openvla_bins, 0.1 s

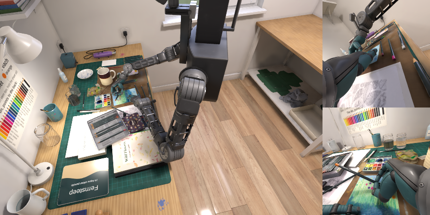R -321 -82 1320, 16 99 6, -98 16 -8, 0, tips 18 36 106, 19 53 107, 6 45 62, -10 44 56. L -174 -11 1300, -10 49 87, 56 75 -36, 22, tips 55 -104 75, 24 -135 107, 4 -147 108, -15 -136 106. Base. Camera 1678, -5 -67 -75

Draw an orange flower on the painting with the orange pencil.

128 128 128 128 128 128 0 128 128 128 128 128 128 128 128 128 128 128 128 128 128 128 128 128 128 18 128 128 128 128 128 128 128 128 128 128 128 128 128 128 128
